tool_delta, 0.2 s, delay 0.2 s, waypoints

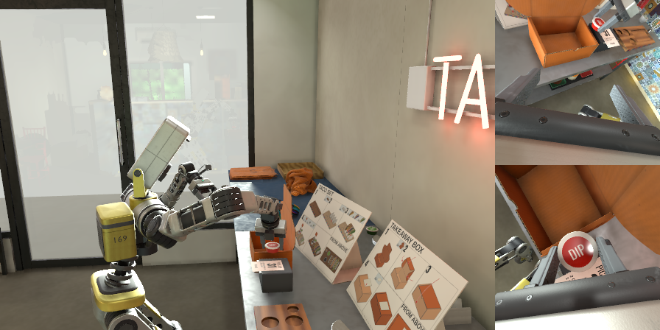R 86 635 1390, 9 91 40, 98 0 -22, 57. L -151 535 1631, 64 58 -51, -52 -17 -84, 110. Base. Camera 757, 0 22 97, 100 2 0

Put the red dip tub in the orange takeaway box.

R589478540498502502496 L500500500500500500500 B500500500
